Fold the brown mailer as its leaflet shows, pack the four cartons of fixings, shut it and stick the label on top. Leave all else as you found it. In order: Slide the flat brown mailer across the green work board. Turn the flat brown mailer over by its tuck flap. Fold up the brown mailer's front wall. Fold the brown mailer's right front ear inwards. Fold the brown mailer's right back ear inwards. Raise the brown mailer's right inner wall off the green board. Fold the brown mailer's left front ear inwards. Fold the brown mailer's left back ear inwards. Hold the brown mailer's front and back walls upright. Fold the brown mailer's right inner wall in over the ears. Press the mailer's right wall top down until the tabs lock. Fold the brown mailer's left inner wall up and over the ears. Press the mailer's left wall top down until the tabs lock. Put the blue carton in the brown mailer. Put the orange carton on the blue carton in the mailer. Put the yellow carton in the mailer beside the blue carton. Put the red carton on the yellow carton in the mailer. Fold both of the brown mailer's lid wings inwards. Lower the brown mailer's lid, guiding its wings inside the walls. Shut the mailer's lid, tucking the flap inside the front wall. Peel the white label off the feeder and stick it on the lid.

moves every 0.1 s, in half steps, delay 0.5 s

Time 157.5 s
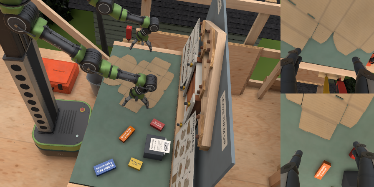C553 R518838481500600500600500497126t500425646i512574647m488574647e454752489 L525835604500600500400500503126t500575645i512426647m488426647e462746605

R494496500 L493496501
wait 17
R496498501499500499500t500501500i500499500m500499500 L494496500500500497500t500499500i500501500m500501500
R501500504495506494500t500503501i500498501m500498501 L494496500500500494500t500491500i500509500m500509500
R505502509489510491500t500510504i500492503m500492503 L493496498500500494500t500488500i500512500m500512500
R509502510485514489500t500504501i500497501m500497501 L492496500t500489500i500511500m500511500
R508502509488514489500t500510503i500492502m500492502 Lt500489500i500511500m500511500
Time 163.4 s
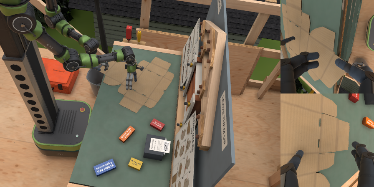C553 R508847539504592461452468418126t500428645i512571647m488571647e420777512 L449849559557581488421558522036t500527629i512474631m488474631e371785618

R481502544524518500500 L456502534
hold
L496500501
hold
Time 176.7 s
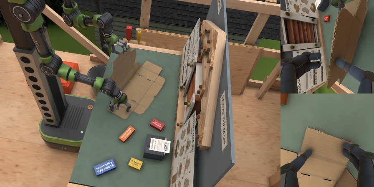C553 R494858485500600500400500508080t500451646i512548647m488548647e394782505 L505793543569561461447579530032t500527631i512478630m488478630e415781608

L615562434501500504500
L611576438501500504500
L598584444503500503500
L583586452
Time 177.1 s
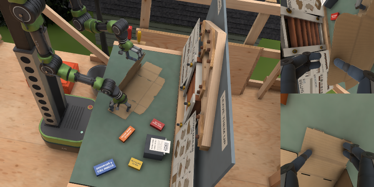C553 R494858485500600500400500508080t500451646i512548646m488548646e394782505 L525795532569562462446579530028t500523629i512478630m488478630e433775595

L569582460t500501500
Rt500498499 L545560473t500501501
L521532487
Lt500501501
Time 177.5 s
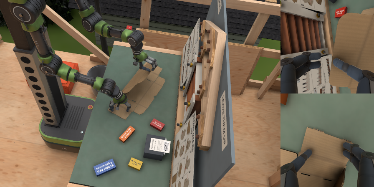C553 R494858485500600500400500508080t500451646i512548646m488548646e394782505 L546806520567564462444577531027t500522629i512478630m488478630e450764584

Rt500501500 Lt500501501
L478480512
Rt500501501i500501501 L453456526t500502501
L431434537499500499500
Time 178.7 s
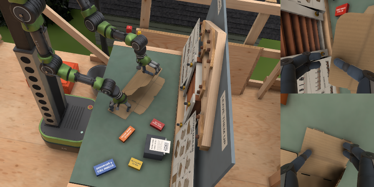C553 R494858485499600500400499508081t500450646i512548647m488548647e394782505 L539802523568563462445578531029t500524630i512478630m488478630e442769589

L367498573
L367510573501500501500t500499500
L370524574501500504500
L380530567503500506500
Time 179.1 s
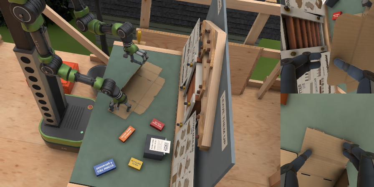C553 R494858485499600500400499508080t500451645i512548647m488548647e394782505 L521794533569561461447579530029t500524630i512478630m488478630e426778600

L420524545
L461512522
hold
Rm500501500
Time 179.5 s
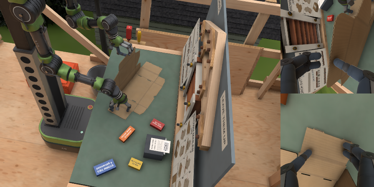C553 R494858485499600500400499508080t500451645i512548647m488548647e395782505 L496794548569561461447579530028t500523629i512478630m488478630e406782614

hold
Rt500499500 L499504499501500501500
L496526498503500503500
L496548496504502504500
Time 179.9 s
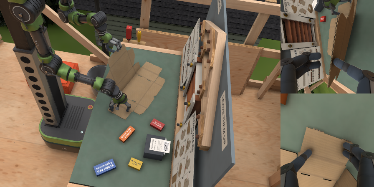C553 R493858485499600500400499508080t500451645i512548647m488547647e395782505 L485797554568562462445578530028t500523630i512478630m488478630e398781622

Ri500500501 L502564493504502507500t500496498i500503499m500503499
R494504500 L508562491505500509500t500495500i500504500m500504500
R493492501499496499500 L507544493t500495500i500505500m500505500
R487474501496490501500t500494500i500505500m500506500 L503522497504500504500t500496501i500504501m500504501
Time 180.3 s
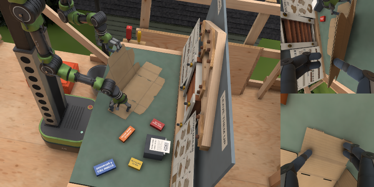C553 R494858485500600500400500508080t500451645i512549646m488548646e394782505 L486799553567563462445577531028t500523630i512478630m488478630e398781622

R476450500488476505500t500495500i500506500 L497508500503500503500t500495500i500505500m500505500
R460432503480462510500i500504500m500504500 L494502503501500504500t500495500i500505500m500505500
R443426505469444517500i500502500 L494502503501500504500t500495500i500505500m500505500
R430430509459430520500 Lt500495500i500505500m500505500
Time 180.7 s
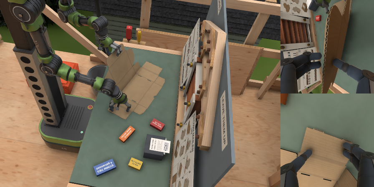C553 R493858485499600500400499508080t500451645i512548647m488548647e394782506 L486808552565567463442574533022t500519629i512481630m488481630e399782621

R424436509455420522500 Lt500495500i500505500m500505500
R421442511452414521500 L499500501t500495500i500505500m500505500
R421448514452414519500 Lt500495500i500505500m500505500
R421454520451412517500 Lt500499499i500501499m500501499
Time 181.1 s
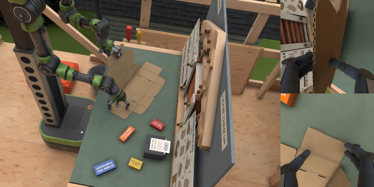C553 R487848485495599489401494488090t500446645i512553647m488553647e388782507 L486810552563569464440572534010t500514630i512487630m488487630e399782621

R425462524451412514500 Lt500494495i500504497m500504497
R429468532451412512500 Lt500490492i500507495m500508495
R433478536451414509500 Lt500487490i500510494m500510494
R435484542450414507500 Lt500489492i500509495m500509495
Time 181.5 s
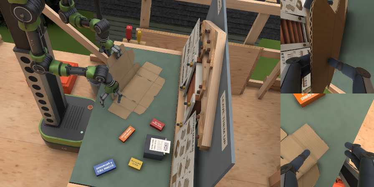C553 R476838486495592462416476451090t500446645i512553647m488553647e376781508 L486810552562570465439572534002t500509630i512491631m488491631e399782621

R438494548450414504500 Li500509495m500509495
R440500553450412504500 Lt500489493
R444508558450412502500
R450514564450412499500
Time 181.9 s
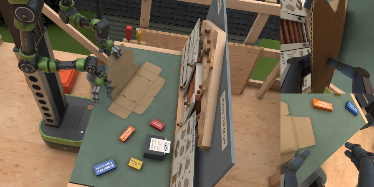C553 R462831491519575437458448425090t500446645i512553647m488553647e358777504 L486811552562570465439572534000t500508628i512492630m488492630e399782621

R454522568451412496500
R455528573449412494500
R460532576451414493500
R465532575454418490500
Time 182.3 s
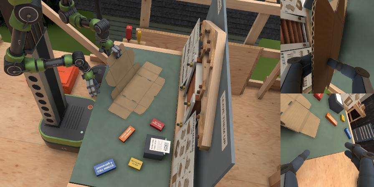C553 R454830498548559435494428431090t500446645i512553647m488553647e347770488 L486810552562570465439572534000t500508628i512492630m488492630e399782621

R471528566461430489500
R476524554468444491500
R484514536482466495500
hold
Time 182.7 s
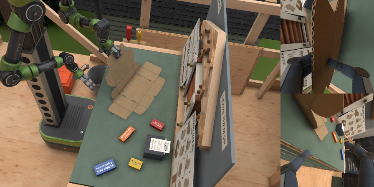C553 R445834512583537458524409466090t500446645i512553647m488553647e358766464 L486810552562570465439572534000t500507628i512492630m488492630e399782621

hold
hold
hold
hold
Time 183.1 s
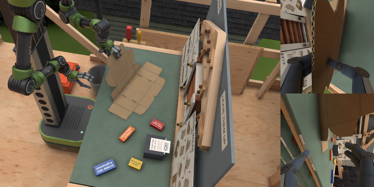C553 R442838522595527482526404493090t500446645i512553647m488553647e376766456 L486811552562570465439572534000t500507628i512492630m488492630e399782621

hold
R500500503
R500502503 L497500503
hold
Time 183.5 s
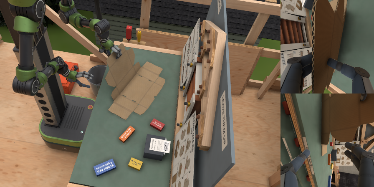C553 R441838523595526485526403496090t500446645i512553647m488553647e377766456 L486810552562570465439572534000t500507628i512492630m488492630e399782621

R500500503
L497498503
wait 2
L502498514500508500500
L506496524500516500500
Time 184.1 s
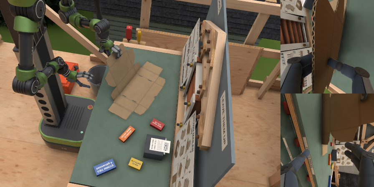C553 R442839523595526485526403496090t500446645i512553647m488553647e377767457 L486811552562570465439572534000t500507628i512492630m488492630e399782621

L511494536500524500500
L512492540500528500500
L515492543500530500500t500490494i500509495m500509495
L517494543500530500500
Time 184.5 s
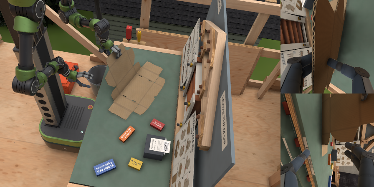C553 R442839523595526485526403495090t500446645i512553647m488553647e377767457 L486810553562570464440572535000t500507628i512492630m488492630e399782621

L523496544500532500500
L527496543501534499500
L532498541501536499500
L535498542500538500500
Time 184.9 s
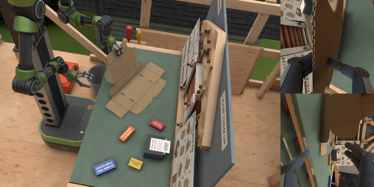C553 R442839523595526485526403496090t500446645i512553647m488553647e377767457 L489809560554570453447571545000t500507628i512492630m488492630e397781621

L542498543499544499500
L549498545500548500500
L554498543500552500500
L560498537501554499500
